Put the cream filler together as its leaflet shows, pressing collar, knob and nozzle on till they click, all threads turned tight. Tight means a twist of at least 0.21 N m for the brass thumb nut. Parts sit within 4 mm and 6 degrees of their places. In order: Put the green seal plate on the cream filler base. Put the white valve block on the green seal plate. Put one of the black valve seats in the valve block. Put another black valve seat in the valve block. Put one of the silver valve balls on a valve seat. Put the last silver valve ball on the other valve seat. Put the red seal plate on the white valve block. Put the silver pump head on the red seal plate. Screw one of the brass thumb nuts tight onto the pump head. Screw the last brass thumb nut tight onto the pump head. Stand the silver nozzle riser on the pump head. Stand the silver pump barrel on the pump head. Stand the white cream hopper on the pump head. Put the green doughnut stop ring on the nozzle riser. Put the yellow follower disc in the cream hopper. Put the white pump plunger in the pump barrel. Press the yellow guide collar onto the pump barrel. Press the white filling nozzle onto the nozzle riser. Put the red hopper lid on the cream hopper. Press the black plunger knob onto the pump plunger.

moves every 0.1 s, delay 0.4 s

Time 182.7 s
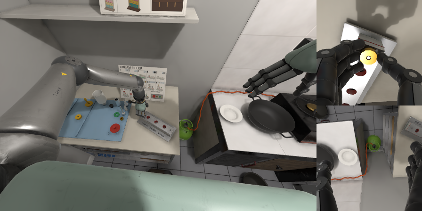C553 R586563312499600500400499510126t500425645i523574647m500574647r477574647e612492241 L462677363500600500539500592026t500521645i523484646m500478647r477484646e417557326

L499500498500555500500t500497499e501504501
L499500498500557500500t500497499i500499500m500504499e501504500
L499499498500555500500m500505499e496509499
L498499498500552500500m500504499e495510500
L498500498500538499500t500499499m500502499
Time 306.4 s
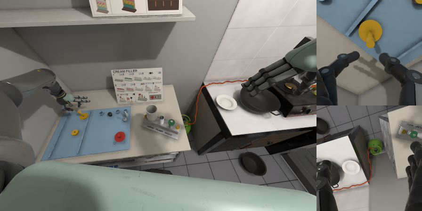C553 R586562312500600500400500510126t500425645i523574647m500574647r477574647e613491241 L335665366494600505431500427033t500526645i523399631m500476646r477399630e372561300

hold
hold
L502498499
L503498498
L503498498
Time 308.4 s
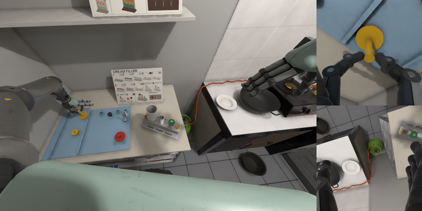C553 R586562312500600500400500510126t500425645i523574647m500574647r477574647e613491241 L336675365494600506431500427017t500518645i523400631m500484647r477399630e374568302

Li500507505r500503502
L502497499i500507504m500513495
L504490498500499500500i500506504
L507482498
L518480496500499500500i500504502r500498499
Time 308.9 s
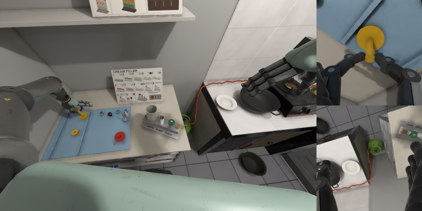C553 R586562312500600500400500510126t500425645i523574647m500574647r477574647e613491242 L335675365494600506431500427013t500517644i523408638m500487645r477410640e374568302

L531480495500498500500i500502501
L542480494500497500500
L548481494500496500500i500502501
L550481494500496500500
L551481495500496500500
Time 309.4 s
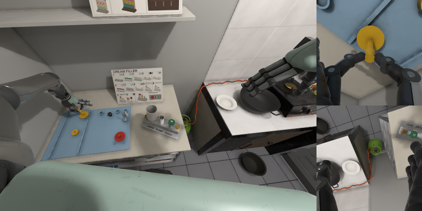C553 R587562312500600500400500510126t500425645i523574647m500574647r477574647e613491241 L341669365493600506432500426013t500517644i523416643m500487646r477412641e370563298

L550481494499496500500e502491501
L549481494499496499500e504491506
L551481494500496499500e505491508
L550481494500497500500
L550480495500497500500
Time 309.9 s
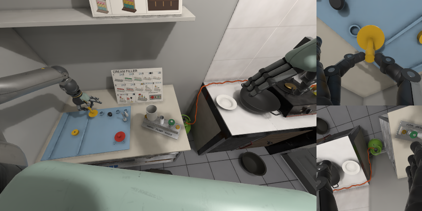C553 R586562312500600500400500510126t500425645i523574647m500574647r477574647e613491242 L367659362492600506438500421013t500517644i523418644m500487646r477411640e364556291

L550481494499496500500
L550481494499496499500e516490518
L550482494500496499500e521479521
L549481494500496500500e523473521
L548480494500496500500e527476522
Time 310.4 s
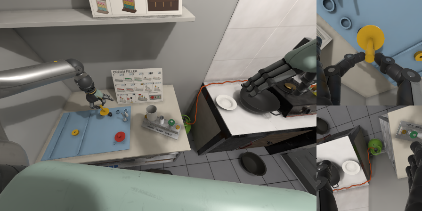C553 R586563312500600500400500510126t500425645i523574647m500574647r477574647e613491242 L394649360492600506444500417013t500517644i523418644m500487646r477411640e366552295

L549481494499496500500e531478523
L549482494499496500500e532479521
L550481494500497500500e533479519
L549481494500497499500e536477517
L549481494500496499500
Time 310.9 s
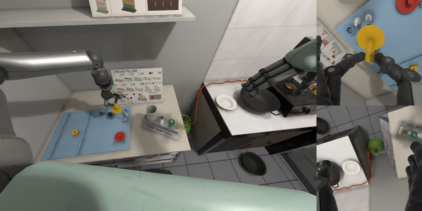C553 R586562312500600500400500510126t500425645i523574647m500574647r477574647e613491242 L421639357492600505450500413013t500517644i523418644m500487646r477411640e377541305

L549481494500496500500e539483515
L548482494500496500500e542480512
L549481494500496500500e541483510
L547482494500496500500e540490509
L547483495500497499500e542485505
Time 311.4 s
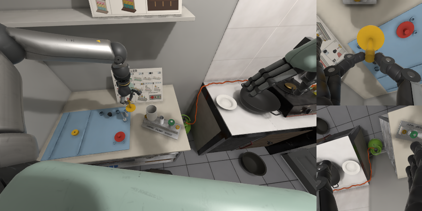C553 R586562312500600500400499510126t500425645i523574647m500574647r477574647e612491242 L448629355492600504457500410013t500517644i523418644m500487646r477411640e395530315

L539491495500497499500e538488503
L530499496
L516509497
L504514499500499500500
L499510499
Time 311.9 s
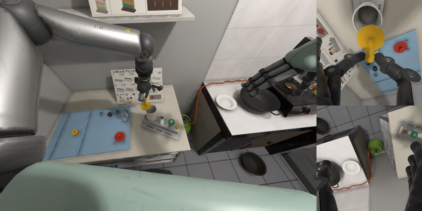C553 R586562312499600500400499510126t500425645i523574647m500574647r477574647e612491241 L475620352491600504463500407013t500517644i523418644m500487646r477411640e417520320

L498503499500500499500
hold
hold
hold
hold
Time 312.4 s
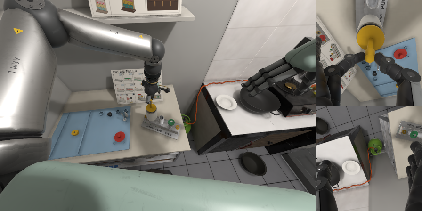C553 R586562312499600500400499510126t500425645i523574647m500574647r477574647e612491241 L482624352491600503465500406013t500517644i523418644m500487646r477411640e426522322

L498499500
L497499500
hold
hold
hold
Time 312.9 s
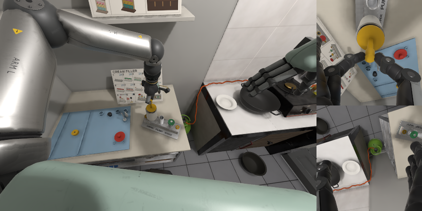C553 R586562312499600500400499510126t500425645i523574647m500574647r477574647e612491242 L482624352492600503465500406013t500517644i523418644m500487646r477411640e425522322

L499500499
L499502499
L499504499
L499505499
L499504499
L499503498
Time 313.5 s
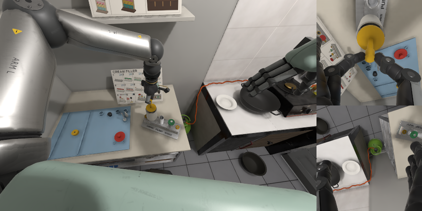C553 R586562312499600500400499510126t500425645i523574647m500574647r477574647e612491241 L481624352492600503465500406013t500517644i523418644m500487646r477411640e425522322

L498503498
L498503499
L499503499
L499503498501500500500
L498504497502500500500
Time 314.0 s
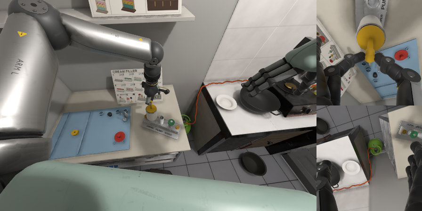C553 R586562312499600500400499510126t500425645i523574647m500574647r477574647e612491241 L481627352492600503465500406013t500517644i523418644m500487646r477411640e425524323

L498504497503500499500
L498504497
L498503497
L499501498501500500500
hold
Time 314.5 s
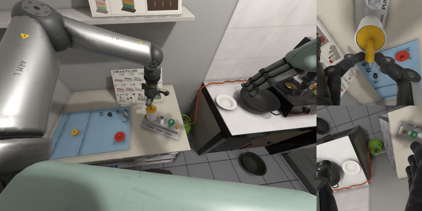C553 R586562312499600500400499510126t500425645i523574647m500574647r477574647e612491241 L481629351492600505465502406013t500517644i523418644m500487646r477411640e425525323

Li500501500m500514494
L499499499
hold
L498500499i500503501
L498506499
